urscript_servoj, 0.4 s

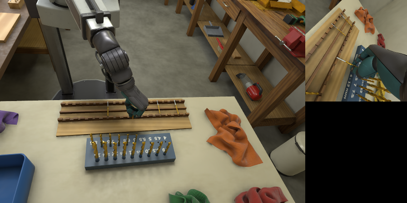R joints -20 78 30 18 -51 -66, 581 232 887, 21 -23 -95, 31 94 -16, 0, tips 21 42 121, 21 58 122, 6 29 74, -9 26 81, -17 28 71. Torso joints 705. Base. Camera 988 141 1468, -61 24 -75, 19 97 15
servoj([-0.3468, 1.3638, 0.030, 0.3065, -0.8958, -1.1510])
rq_move(255)
set_thumb([0.021, 0.042, 0.121])
set_index([0.021, 0.058, 0.122])
set_middle([0.006, 0.029, 0.074])
set_ring([-0.009, 0.026, 0.081])
set_little([-0.017, 0.028, 0.071])
set_torso([0.705])
set_base([0.000, 0.000, 0.0000])

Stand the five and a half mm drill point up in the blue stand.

servoj([-0.4582, 1.3573, 0.023, -0.1060, -0.6696, -0.8057])
set_thumb([0.022, 0.047, 0.119])
set_index([0.020, 0.054, 0.121])
set_ring([-0.009, 0.026, 0.080])
set_little([-0.016, 0.028, 0.071])
